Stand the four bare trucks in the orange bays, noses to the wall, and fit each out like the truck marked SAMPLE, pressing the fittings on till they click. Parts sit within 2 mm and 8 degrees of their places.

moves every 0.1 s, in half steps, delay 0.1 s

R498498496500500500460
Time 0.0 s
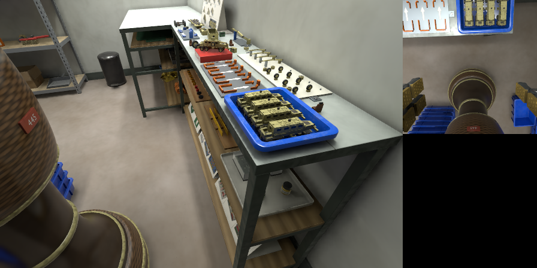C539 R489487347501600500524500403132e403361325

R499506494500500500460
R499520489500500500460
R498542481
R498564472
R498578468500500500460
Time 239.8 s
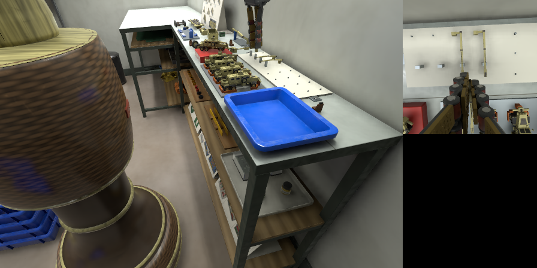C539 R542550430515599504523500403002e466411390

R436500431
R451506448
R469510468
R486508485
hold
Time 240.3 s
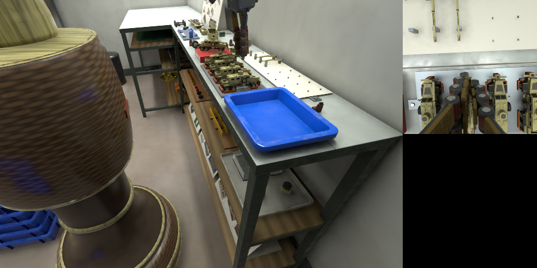C539 R529552416515599504523501403002e458404382

hold
hold
R496502497
R496508497
R499510498
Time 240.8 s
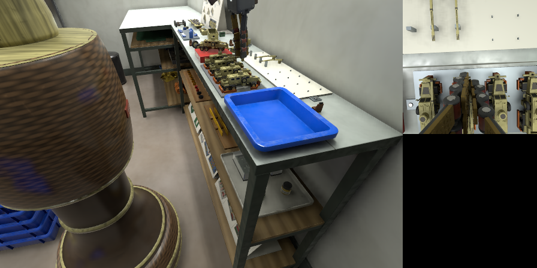C539 R529554416515599504523500403002e459405382

R499506498
Re498520501
R496500497
hold
R499498498
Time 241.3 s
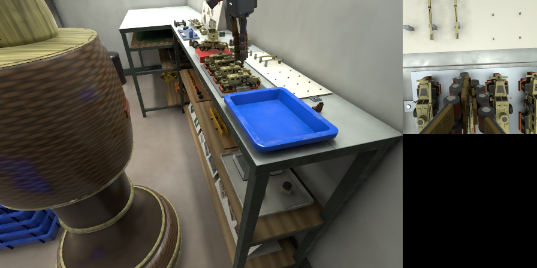C539 R529555416515599504523500403002e459406382

hold
hold
R498500496500502500500
R496504497
R497506499
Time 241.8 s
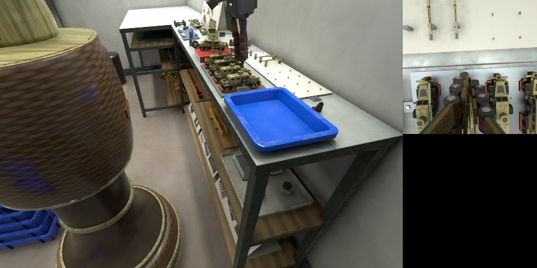C539 R529556416515599504522500403002e459407382

R496506497
R496506497
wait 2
R496500497
R496496497500500500510
R496496497500502500507
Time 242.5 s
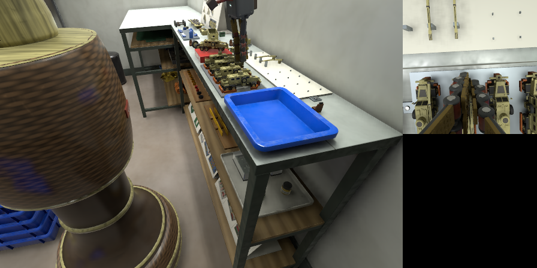C539 R529556416515599504522500403002e459407382

hold
hold
R499496498
hold
hold
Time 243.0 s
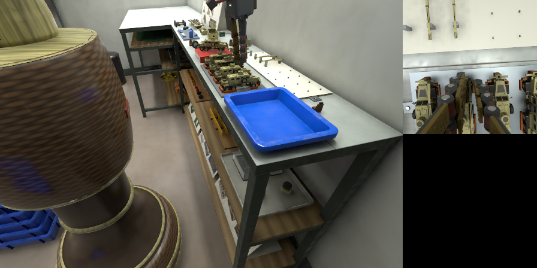C539 R529556416515599503522500402013e459407382

hold
R499484498
R503472501
R523472516
R546482531
R568492545
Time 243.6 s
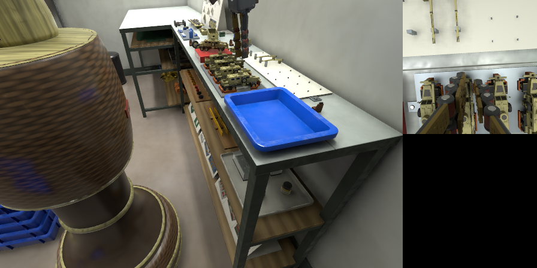C539 R532552419515599504521500402013e460407383

R578496552500498500500
R580496553
R580496553
R578502552502500499500
R571508548
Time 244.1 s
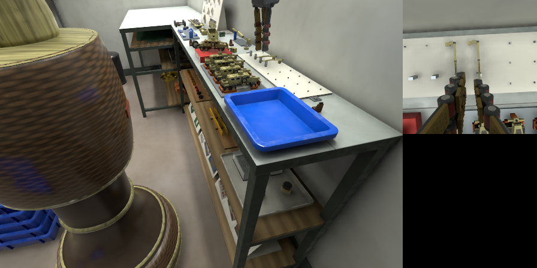C539 R554552434514599503522500403013e473419392

R549518532502498499500
R526520517
R509512505
hold
hold
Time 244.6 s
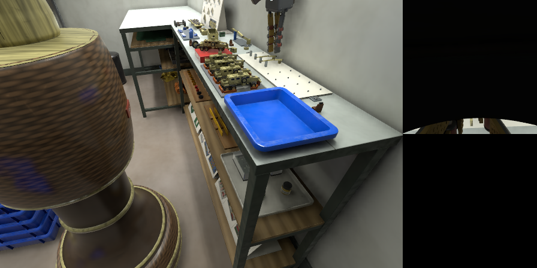C539 R564556440514599504523500403013e479426395

hold
R499508498
R499516498
R499518498
R499512498
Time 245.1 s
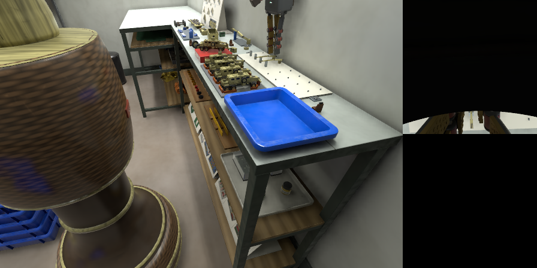C539 R564559440514599504523501403013e480428396

hold
R496498497
R496496497500500500487
hold
hold
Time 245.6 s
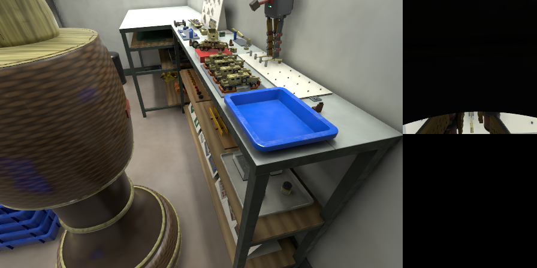C539 R564561440514599504523500403013e480429396

hold
R499496498
hold
hold
hold
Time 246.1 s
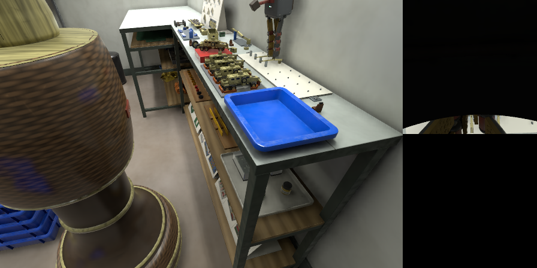C539 R564561440514599504523500403003e480429396

hold
hold
hold
hold
R498482496
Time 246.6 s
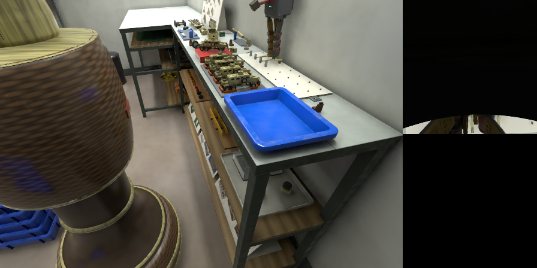C539 R564561440514599504523500403002e480429396

R498466496
R493450490
R483446479
R466460456
R449482435
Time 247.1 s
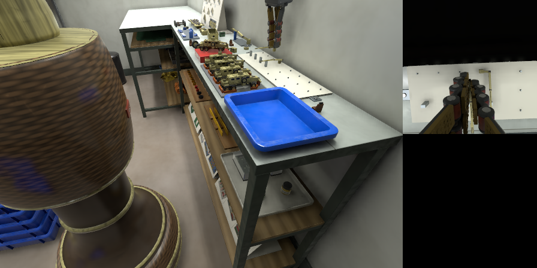C539 R560550436515599504523501403002e475419392

R438496421500502500500
R436496415
R435496414
R434498416
R435500418
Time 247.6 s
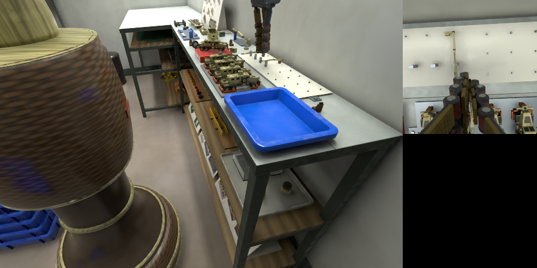C539 R543550413516599505523501403002e464408380

R439500423
R454504440
R470510461
R484508481
Re499514498
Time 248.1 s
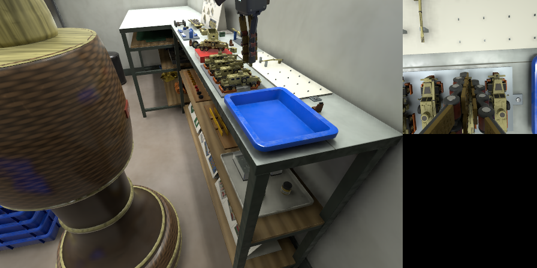C539 R533552400515599504523501403002e459403374

R500496500
hold
R498498496
R498504496
R499510498500502500500
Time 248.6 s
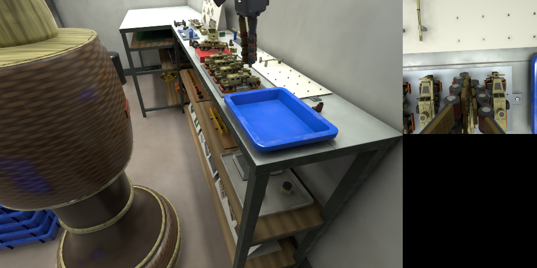C539 R533553400515599504523500403002e459404373

R499510498
R499506498
hold
R499500498
hold
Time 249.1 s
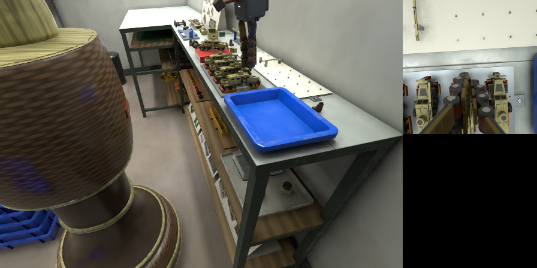C539 R533555400515599503522500402002e460406374

hold
hold
R496500497
R496504497
R496506497
R496508497
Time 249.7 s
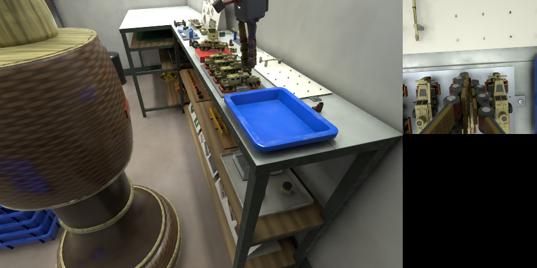C539 R533556400515599504522500402002e461406374

hold
hold
R497502499
R498498496502500499510
R498496496502500499507
hold
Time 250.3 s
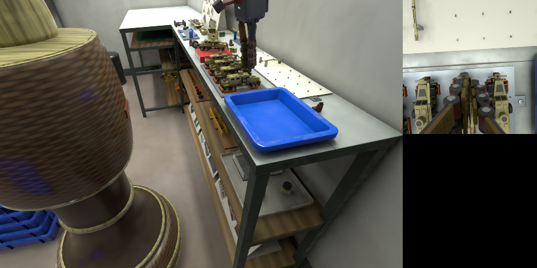C539 R533556400515599504522500402002e461406374

hold
hold
R497496499
hold
hold
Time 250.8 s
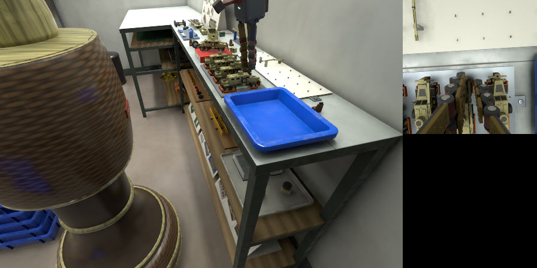C539 R533556400515599504522501402013e460406374

hold
R499484498
R503470501
R522468518
R542476538
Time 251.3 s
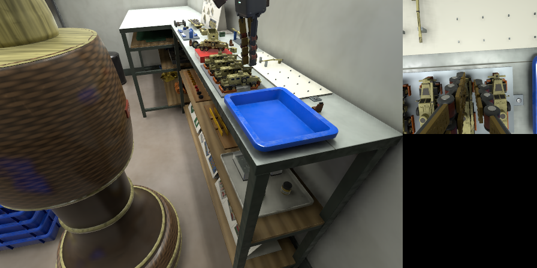C539 R534552400516599504522501402013e459404373

R564488556
R577494563500498500500
R578498567
R578498567
R576504566
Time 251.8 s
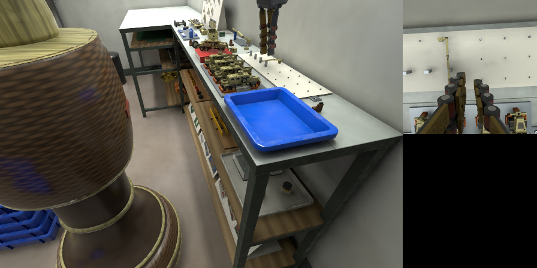C539 R553551417515599504522500403013e469411381

R570512560502498499500
R548522541
R526526521
R508516507
hold
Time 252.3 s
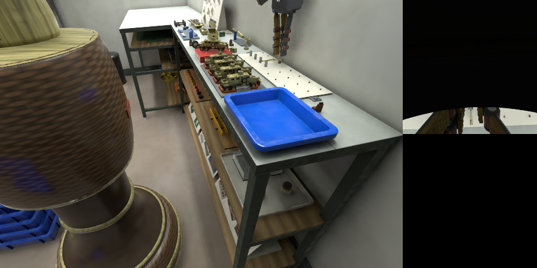C539 R566557429514599504523501403013e479424389

hold
hold
R499508498
R501516497
R498518496
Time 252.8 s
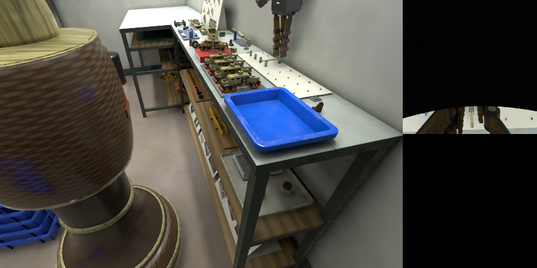C539 R566558430515599504523501403013e480425390

R498512496
R496506497
hold
hold
R499496498500500500487
hold
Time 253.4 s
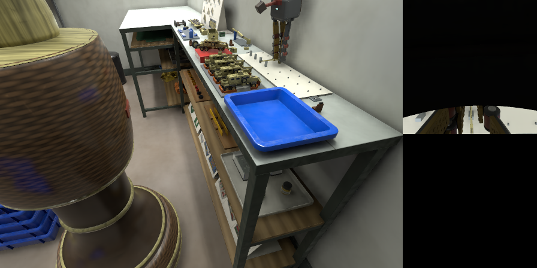C539 R566561429515599504523501403013e481427390

hold
hold
hold
hold
hold
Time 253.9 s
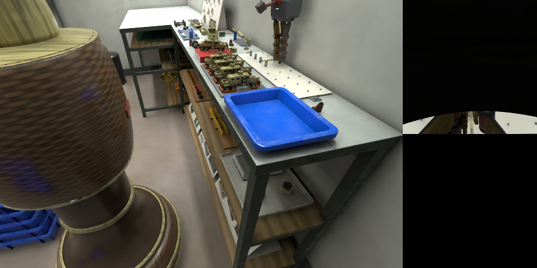C539 R567561430515599504523501403003e481427390

hold
hold
hold
hold
hold
R499484498
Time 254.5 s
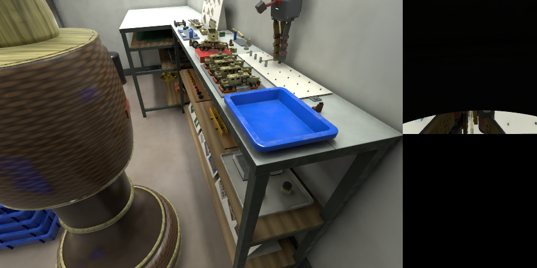C539 R566561430515599504523501403002e481428390

R498470496
R497454495
R492446488
R477458466
R462478443
